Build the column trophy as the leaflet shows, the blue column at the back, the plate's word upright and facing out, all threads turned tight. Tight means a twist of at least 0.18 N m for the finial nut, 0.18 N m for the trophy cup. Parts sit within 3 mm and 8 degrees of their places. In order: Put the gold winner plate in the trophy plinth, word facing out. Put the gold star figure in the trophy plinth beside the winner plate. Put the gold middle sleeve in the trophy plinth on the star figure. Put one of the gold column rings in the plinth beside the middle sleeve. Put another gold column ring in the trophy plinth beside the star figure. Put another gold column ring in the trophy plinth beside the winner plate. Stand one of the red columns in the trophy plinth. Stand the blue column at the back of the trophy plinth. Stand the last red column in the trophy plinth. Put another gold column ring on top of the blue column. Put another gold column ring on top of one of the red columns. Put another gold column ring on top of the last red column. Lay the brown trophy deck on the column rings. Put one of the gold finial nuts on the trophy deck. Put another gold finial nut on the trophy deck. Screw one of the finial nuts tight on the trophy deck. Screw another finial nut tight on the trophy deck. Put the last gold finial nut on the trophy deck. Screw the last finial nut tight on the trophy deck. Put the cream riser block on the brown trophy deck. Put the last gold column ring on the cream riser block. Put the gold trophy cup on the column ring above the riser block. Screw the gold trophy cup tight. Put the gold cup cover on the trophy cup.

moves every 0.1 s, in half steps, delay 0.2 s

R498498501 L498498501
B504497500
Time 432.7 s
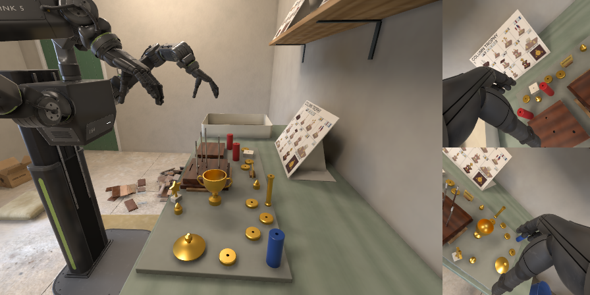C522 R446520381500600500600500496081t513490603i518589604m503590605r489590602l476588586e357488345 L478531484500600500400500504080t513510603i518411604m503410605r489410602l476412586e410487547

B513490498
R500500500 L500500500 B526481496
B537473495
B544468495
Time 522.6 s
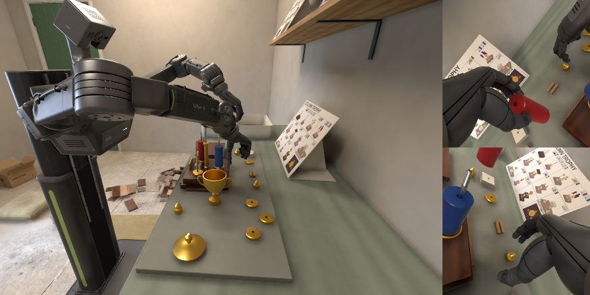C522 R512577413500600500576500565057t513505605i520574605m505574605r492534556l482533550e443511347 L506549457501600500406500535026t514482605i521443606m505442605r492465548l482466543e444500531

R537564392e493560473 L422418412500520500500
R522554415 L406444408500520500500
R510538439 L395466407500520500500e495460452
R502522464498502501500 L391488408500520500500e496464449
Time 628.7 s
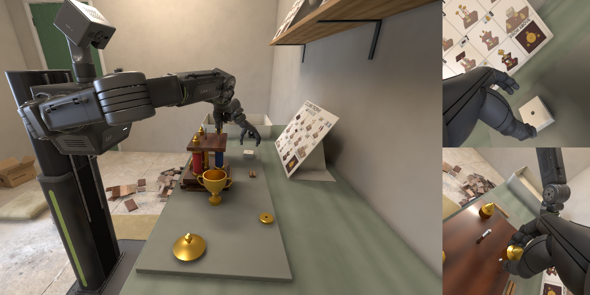C522 R494556436500600500505500600019t512521604i520552605m506553605r491536547l482535543e448515354 L531589488498600492403500523063t512499605i520423605m505423606r492466556l482467550e449521535

R499514498
R498512499
R498512499
R498510499
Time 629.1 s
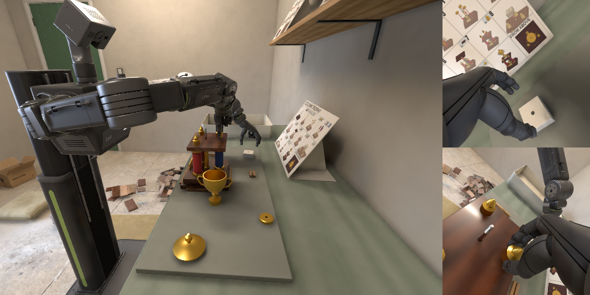C522 R494559436497600501506499600019t512521604i520552605m506553605r491536547l482535543e449517355 L531589488498600492403500523063t512499605i520423605m505423606r492466556l482467550e449521535

hold
hold
R498500499
hold
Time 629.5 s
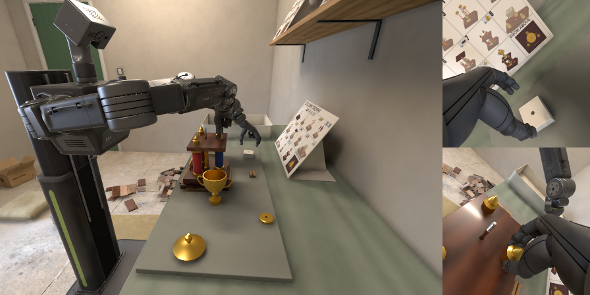C522 R494560436497600501506499600019t512521604i520552605m506553605r491536547l482535543e449518355 L531589488498600492403500523063t512499605i520423605m505423606r492466556l482467550e449521535

hold
R497498497499500496500
R497500497498500494500
R496500495
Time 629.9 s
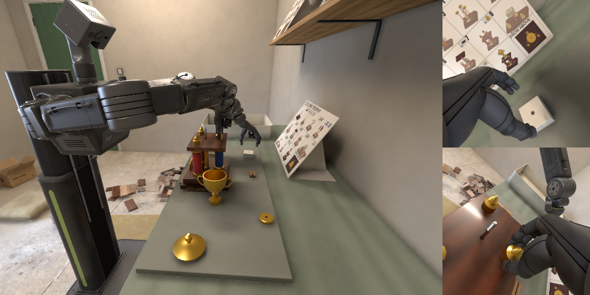C522 R494561436497600501506499600019t512521604i520552605m506553605r491536547l482535543e449518354 L531589488498600492403500523063t512499605i520423605m505423606r492466556l482467550e449521535

R497500497499508496500
R497500497498546499500e486468487
R497500497498590501500t503515496m499493497e471426485
R497500497500624500500t503513497i498492498m499494498
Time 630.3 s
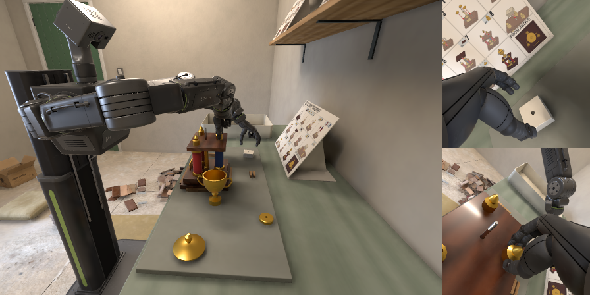C522 R494561435500600500508500600019t512521604i521552606m506553605r491536547l482535543e449517354 L531589488498600492403500523063t512499605i520423605m505423606r492466556l482467550e449521535

R497498497502640499500t503516496i498490497m499493497
R495498497504646499500t503517495i498489497
R495498497503650497500t503518495m500492497e473384590
R496498499501652498500
